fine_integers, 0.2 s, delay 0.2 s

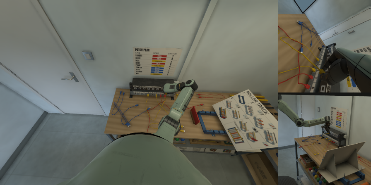R 694 -229 215, 43 -3 -90, 15 99 4, 2, tips 18 41 149, 21 70 151, 8 55 75, -13 52 67. Base. Head 2 51. Camera 106 3 930, 63 3 -78, 4 -100 0
69423,-22936,21491,2127,26831,111,197,1832,4146,14861,2148,7048,15084,836,5457,7547,-1346,5204,6719,0,0,0,419,8895

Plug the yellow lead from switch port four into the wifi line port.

69457,-22979,17695,2137,26828,108,0,2045,5729,14358,2423,5338,14481,834,5459,7565,-1344,5202,6730,10,0,1,419,8896
